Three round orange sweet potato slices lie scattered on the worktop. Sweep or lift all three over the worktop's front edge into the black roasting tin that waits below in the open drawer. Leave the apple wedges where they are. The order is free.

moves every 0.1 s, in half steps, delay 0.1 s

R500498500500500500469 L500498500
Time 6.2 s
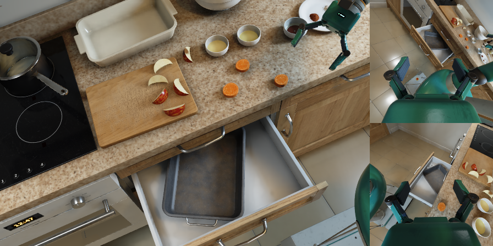C560 R556674387438548438424482562096e600611361 L581660242429549550532459586096e692618227

R499506507500504500500
R497520516500510497500
R496532523498518493500
R497536526498524490500
R498534527498530490500
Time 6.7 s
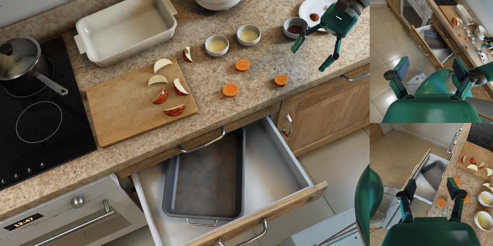C560 R556679391434550444430485569065e600611363 L581660242429549550532459586096e692618227

R497536529498532490500
R496538530498532490500
R496538530498532490500
R497536529496532489500
R498536527496532489500
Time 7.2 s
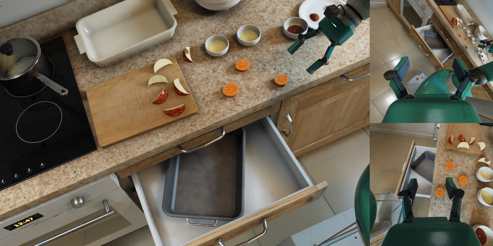C560 R555690399425555463451493587065e600612364 L581660242429549550532459586096e692618227

R495536527496532489500
R497534526496532492500
R497532526497526495500
R498532524497520495500
R497524519498512496500
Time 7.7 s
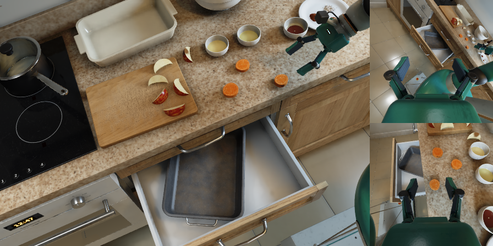C560 R554699406422559481476499597065e600613366 L581660242429549550532459585096e692618227

R499510507500506497500
hold
R500496500
hold
R493514499
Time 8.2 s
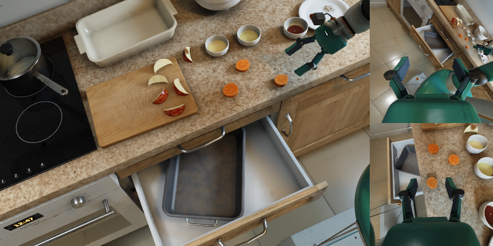C560 R553702407422561484480500598065e599614368 L581660242429549550532459586096e692618227

R481540495
R474556494
R473560495500500500469
R477550496
R484536497
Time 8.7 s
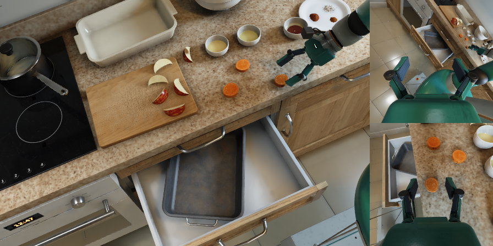C560 R548714406422560484480500598061e598618375 L581660242429549550532459586096e692618227

R490520499
R496508499
hold
hold
R491478495500500500495
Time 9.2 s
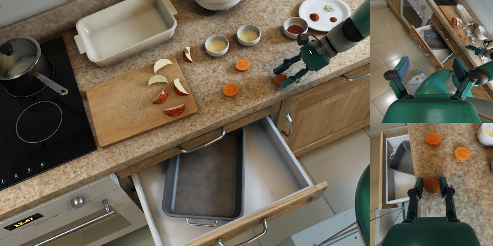C560 R546718406422560484480500598038e596621379 L581660242429549550532459585096e692618227

R478456489
R452442476
R434442463
R421452454500498500500
R415462449499496502500
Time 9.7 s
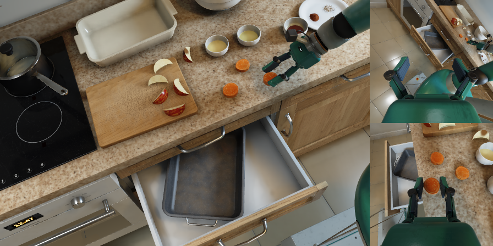C560 R535706400422561484480500598038e596615369 L581660242429549550532459586096e692618227

R413474442
R414482438500496503500
R419492432
R423500427499496502500
R431510421499496502500
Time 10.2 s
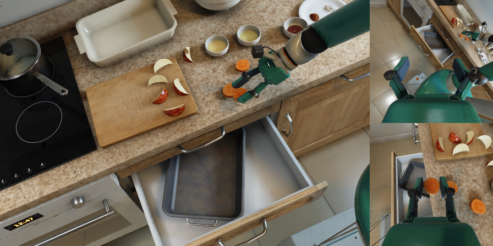C560 R512702383422560481476500597038e595613364 L581660242429549550532459586096e692618227

R436520418
R447532417499498502500
R455542420499496502500
R461552425
R465560429
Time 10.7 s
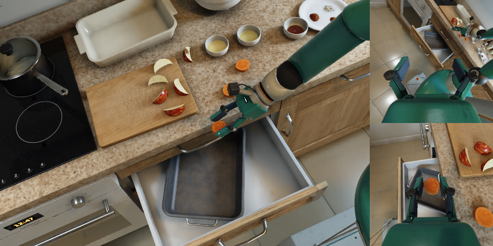C560 R497710361422559478474501596038e585616366 L581660242429549550532459586096e692618227

R466570435502498501500
R467580443
R466588453
R466592463499498502500
R462594473
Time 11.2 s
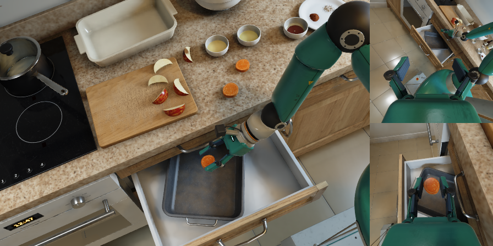C560 R488731346422559478472500596038e564629367 L581660242429549550532459586096e692618227

R463596482
R462598489
R461598493500502503500
R462598499
R463598503
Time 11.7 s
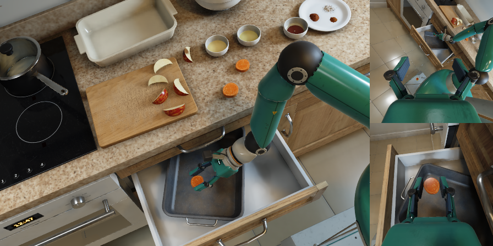C560 R477758341422558477472500596038e544653367 L581660242429549550532459586096e692618227

R465598504
R468596504
R472588505
R479574506
R486554504
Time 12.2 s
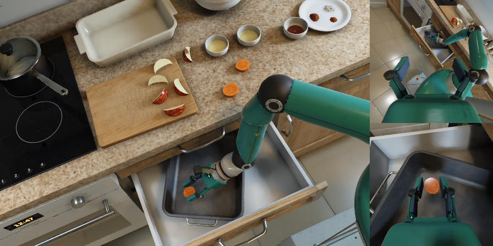C560 R468783342421557477472500596038e535679366 L581660242429549550532459586096e692618227

R492536504500500500516
R496520502
R499508502
hold
hold
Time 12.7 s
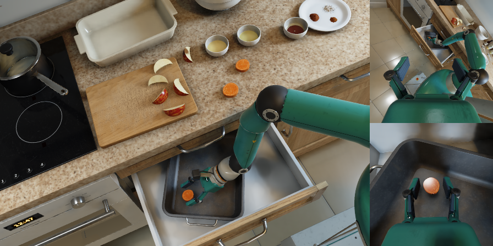C560 R466791342421557477472500596054e534689366 L581660242429549550532459586096e692618227

hold
hold
hold
hold
hold
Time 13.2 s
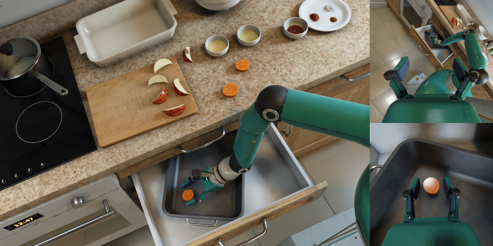C560 R466791342421558477472500596054e534689366 L581660242429549550532459586096e692618227

R500496500
hold
hold
hold
R508470499
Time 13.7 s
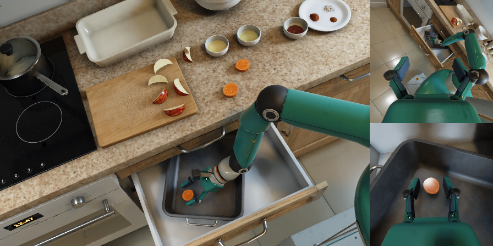C560 R466791342421558477472500596054e534689366 L581660242429549550532459586096e692618227

R517440499
R525414498
R535404496
R542398496
R546396495
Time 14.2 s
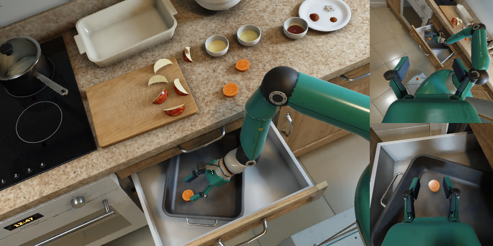C560 R473772342421558477472500596054e536672367 L581660242429549550532459585096e691618227

R549394497
R550396503
R550398508
R551398511499502502517
R550398518499504502500
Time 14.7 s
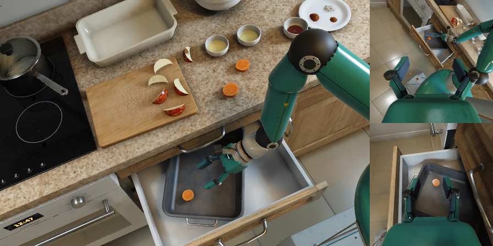C560 R486745342421557477472500596054e549645368 L581660242429549550532459585096e691618226

R549400528500506500500
R547404540500506500500
R548410548500506500500
R548418561500508500500
R546424573500512500500
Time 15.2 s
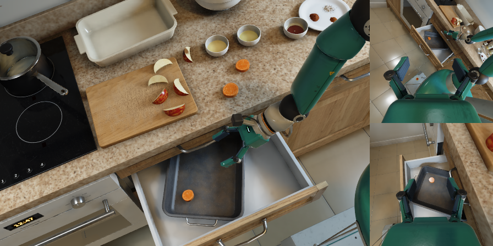C560 R499720352420557482478500598071e573623368 L581660242429549550532459585096e691618226

R544436584500514500500
R543446591500514500500
R541456600500516500500
R540464604500518500500
R539472606500520500500
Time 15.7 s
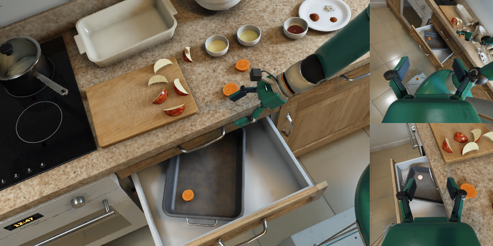C560 R511705376418557492491500600071e594613363 L581660242429549550532459585096e691618226

R538480607500522500500
R536486609500522500500
R535490611501522498500
R534494609501520498500
R532498602500516500500
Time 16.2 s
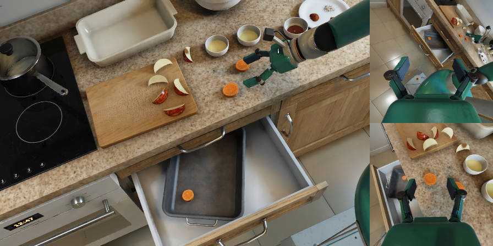C560 R521701404418557508510500600071e597612363 L581660242429549550532459585096e691618227

R528500588500510500500
R520500569
R512500539
hold
hold
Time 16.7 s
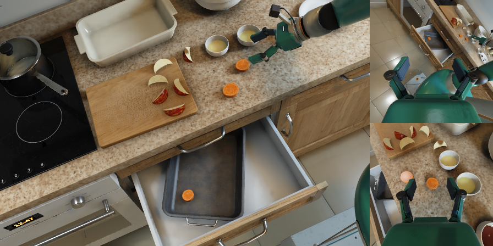C560 R527702422419557512515501599071e595616370 L581660242429549550532459585096e691618227

R500496500500502500500
hold
R500498500
R497504500
R487526503
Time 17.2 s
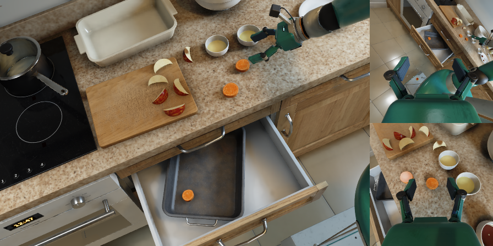C560 R526702422419557513516500599071e595616370 L581660242429549550532459586096e692618227

R475550505
R471560507
R472558505500500500469
R479546503
R485532503
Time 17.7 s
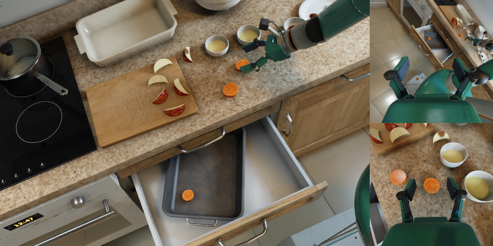C560 R520715423419557513516501599070e589622379 L581660242429549550532459585096e692618227

R493516502
hold
hold
hold
R500498500500500500496
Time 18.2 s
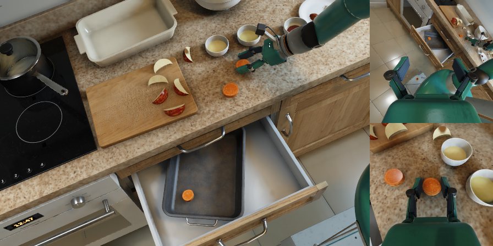C560 R519719423419557513516500599043e587625382 L581660242429549550532459586096e692618227

hold
hold
R496474489
R492454472
R485446446500498500500
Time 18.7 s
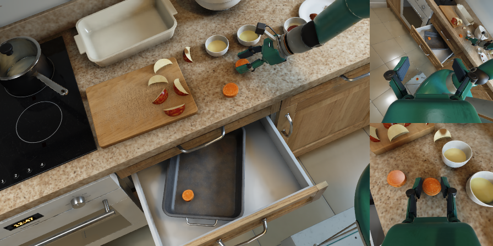C560 R518716422419557513516500599043e587624381 L581660242429549550532459586096e692618227

R479452422500494500500
R474462407501490498500
R471472400500488497500
R471482397498484499500
R471488397498484499500
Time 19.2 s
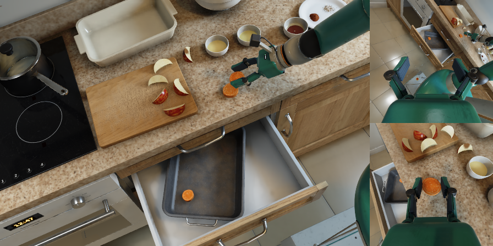C560 R512706399419558508509500600043e592615368 L581660242429549550532459586096e692618226

R470496396500484497500
R470504396500484497500
R470514399498484499500
R469524401498484499500
R469538406500484497500
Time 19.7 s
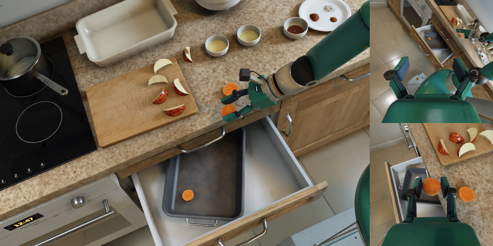C560 R504707371420560496495500600043e592613364 L581660242429549550532459586096e692618227

R471552413501484498500
R472566424500486500500
R472578434498486499500
R473586448500486497500
R475592458500486497500
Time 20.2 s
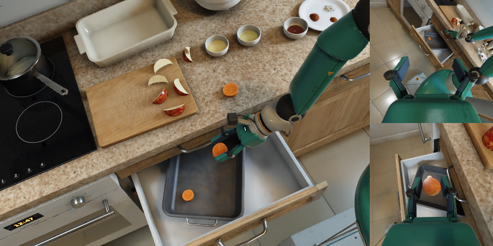C560 R496725350423561485481500598043e574622366 L581660242429549550532459586096e692618227

R475596468501486498500
R475598474501488498500
R473598480500488497500
R471598481500488497500
R470598486501488498500
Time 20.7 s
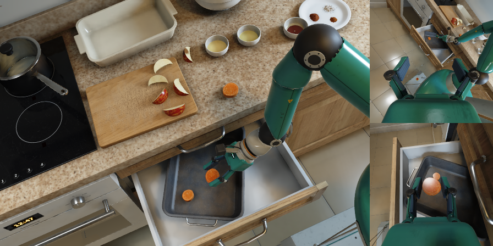C560 R489751343426563476470500595043e551643369 L581660242429549550532459586096e692618227

R469598487501490498500
R469598490500492500500
R472594492500494500500
R478584495
R483572496
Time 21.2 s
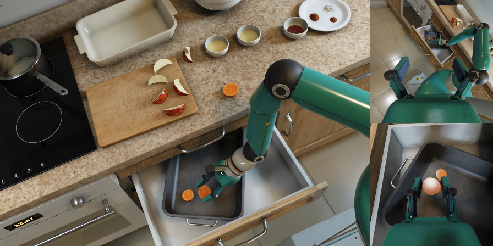C560 R481778339429564471462500592043e538669369 L581660242429549550532459586096e692618227

R487554497
R491536498500500500516
R497518500
R502506501
hold
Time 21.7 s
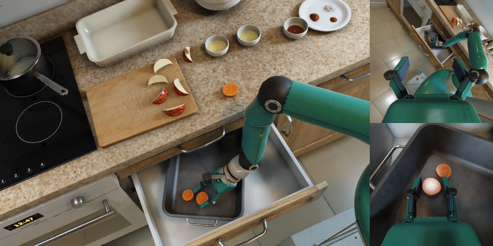C560 R478790338429564470462500592044e535683368 L581660242429549550532459586096e692618227

R500498500
hold
hold
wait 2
R506472502
R512444505
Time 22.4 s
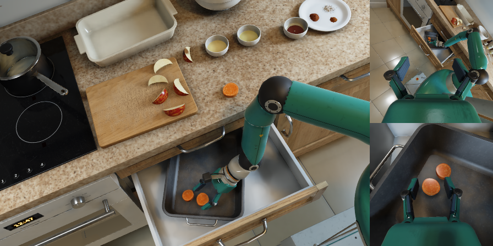C560 R478790339429564471462500592059e535683368 L581660242429549550532459586096e692618227

R519418505
R526406506
R531398510500502500500
R535396511499504502500
R537394512499504502500
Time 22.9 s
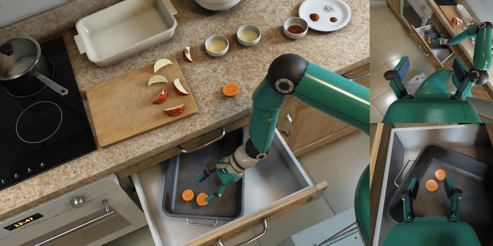C560 R484769340429564471463500593059e541662370 L581660242429549550532459585096e691618227

R538396514499504502500
R538398517499506502500
R539400519499506504516
R539400525499506504500
R539400528499508502500
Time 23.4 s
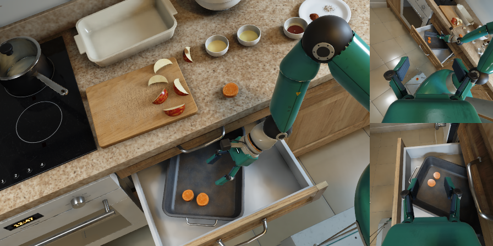C560 R494742345426562475468500595060e557637370 L581660242429549550532459585096e691618226

R539404538499510502500
R538408548499510502500
R538418561499512502500
R536426572500514503500
R531438584500514503500
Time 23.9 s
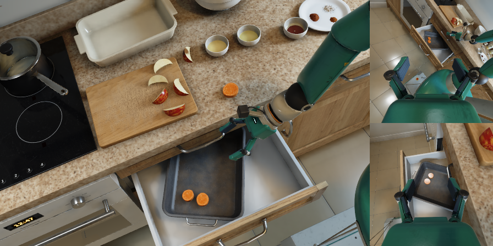C560 R504719354423561480475500597075e582618367 L581660242429549550532459585096e691618226

R526448593500514503500
R523460600499516502500
R522468602499516502500
R519476602500514503500
R517482598500512503500
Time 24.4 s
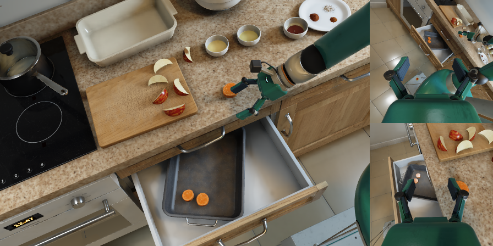C560 R512705381419559492490500599075e595612363 L581660242429549550532459585096e691618227

R514490585500510500500
R510494569500506500500
R505494538
hold
hold
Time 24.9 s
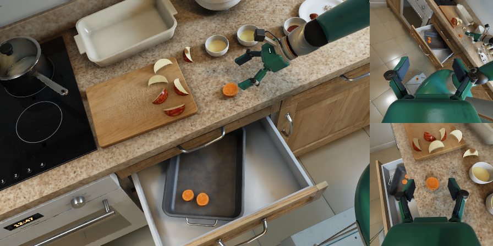C560 R515702401418558497496501600075e594614367 L581660242429549550532459585096e692618227

R498498499
R497502500
R487526500
R477548499
R472560500
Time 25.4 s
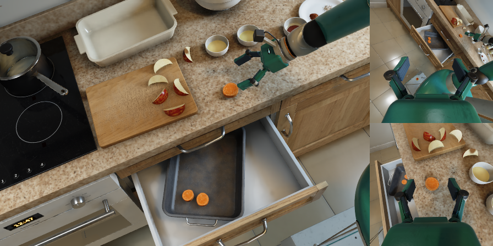C560 R514704401418558497497500600075e593615369 L581660242429549550532459585096e692618227

R473558501500500500468
R479544500
R487530500
R493514499
R497504500
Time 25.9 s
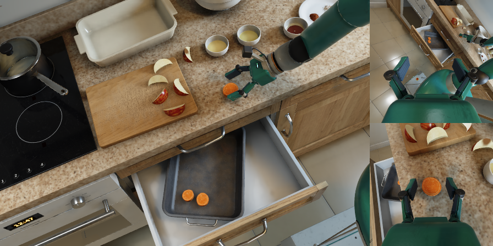C560 R508718401418558497496501600061e584623377 L581660242429549550532459586096e692618227

R500498500
hold
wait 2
R499476492
R498452480
R497440453501498498500
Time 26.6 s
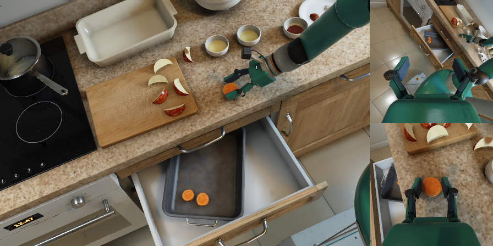C560 R507717400418558497497501600047e584623377 L581660242429549550532459586096e692618227

R496446426500496497500
R491464409500492497500
R490482400500488494500
R490502397501486493500
R490516397501486493500
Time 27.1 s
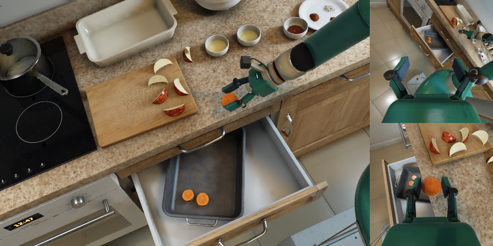C560 R506707381420560493492500600047e592614365 L581660242429549550532459586096e692618226

R489538404501488493500
R488554414499490492500
R486570426499490492500
R485580437501490493500
R483588452502490494500
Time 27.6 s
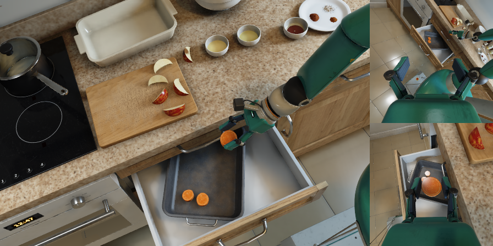C560 R503718356426566486481500598047e582617365 L581660242429549550532459586096e692618227

R482594462502492494500
R481596473502494491500
R476598482502494491500
R472598492501496493500
R470598501502496494500
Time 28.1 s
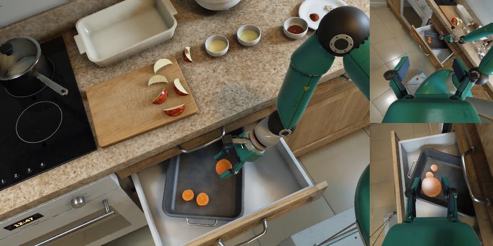C560 R497744346432571482474500597047e558634368 L581660242429549550532459586096e692618227

R469596508504496493500
R468594513502498491500
R469592515502498494500
R470590514501498496500
R474582512
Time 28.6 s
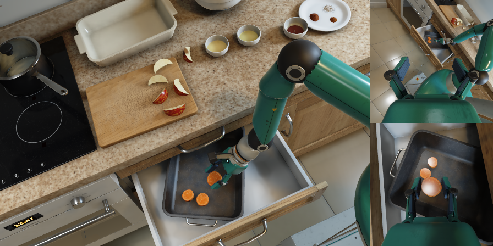C560 R489771348438576481471500596047e543657371 L581660242429549550532459586096e692618227

R481570510
R488550505
R493532502502500501516
R496516502
R500506500
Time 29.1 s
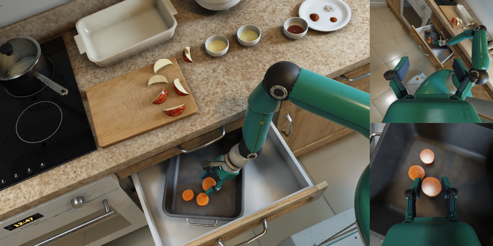C560 R484788350438576481470500595047e538674371 L581660242429549550532459586096e692618227

R500500500
hold
hold
hold
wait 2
R500474500
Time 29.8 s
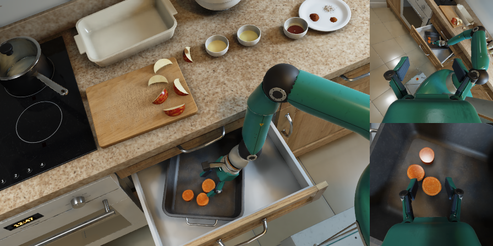C560 R484789350438576481470500596063e538676371 L581660242429549550532459586096e692618227

R501450498
R507426495
R512414489499500502533
R514404483496498507500
R518404481495494512500
